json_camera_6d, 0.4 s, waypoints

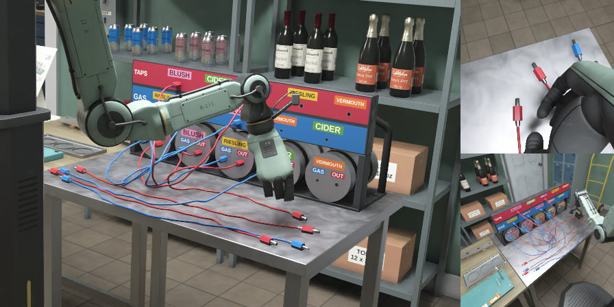R 127 85 1609, 16 65 75, 20 72 -67, 12, tips 22 34 128, 23 78 131, 8 52 89, -13 48 79. Base. Camera 558, 7 -96 -25
{"arm": {"position": [0.127, 0.085, 1.609], "rotation": [0.967, -0.254, 0.012, 0.198, 0.720, -0.665], "gripper": 0.012, "thumb": [0.022, 0.034, 0.128], "index": [0.023, 0.078, 0.131], "middle": [0.008, 0.052, 0.089], "ring": [-0.013, 0.048, 0.079]}, "base": [0.000, 0.000, 0.000]}

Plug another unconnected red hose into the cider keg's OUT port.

{"arm": {"position": [0.147, 0.104, 1.567], "rotation": [0.961, -0.211, -0.180, -0.062, 0.470, -0.881], "gripper": 0.012, "thumb": [0.023, 0.034, 0.129], "index": [0.023, 0.078, 0.131], "middle": [0.008, 0.052, 0.089], "ring": [-0.013, 0.048, 0.079]}, "base": [0.000, 0.000, 0.000]}
